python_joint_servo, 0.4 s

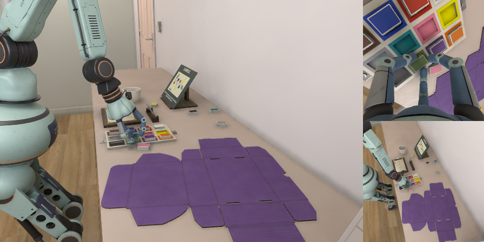R joints 39 29 133 109 20 -85, 349 -226 28, 39 0 -92, 46 -86 20, 31, tips 0 -25 145, 17 10 144, -22 13 146. Torso joints 278. Base. Camera 237 -1127 418, 28 89 -35, 96 -30 0
arm.servo_j([0.680, 0.504, 2.319, 1.900, 0.347, -1.485])
arm.gripper.move(0.031)
arm.move_thumb(0.000, -0.025, 0.145)
arm.move_index(0.017, 0.010, 0.144)
arm.move_middle(-0.022, 0.013, 0.146)
torso.move(0.278)
base.move(0.000, 0.000, 0.000)

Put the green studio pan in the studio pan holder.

arm.servo_j([0.682, 0.484, 2.322, 1.858, 0.342, -1.442])
arm.gripper.move(0.045)
arm.move_thumb(0.000, -0.036, 0.148)
arm.move_index(0.024, 0.014, 0.146)
arm.move_middle(-0.026, 0.015, 0.147)
